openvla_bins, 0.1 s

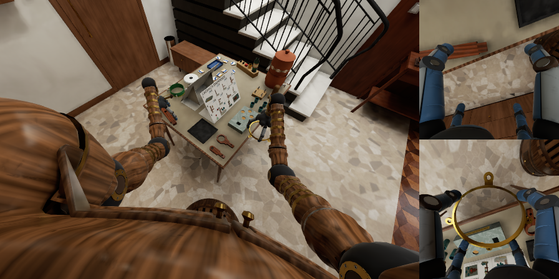R 373 -72 1015, 0 51 86, -96 -25 15, 162, tips 0 -92 179, 91 0 179, 0 90 179, -90 0 179. L -362 -188 1080, 0 50 87, 96 25 -14, 195, tips 0 110 179, 110 0 179, 0 -110 179, -110 0 179. Base. Camera 1018, 0 -50 -86

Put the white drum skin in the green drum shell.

128 128 128 128 128 128 192 128 128 128 128 128 128 128 128 128 128 128 128 128 128 128 128 128 128 255 128 128 128 128 128 128 128 128 128 128 128 128 129 134 126
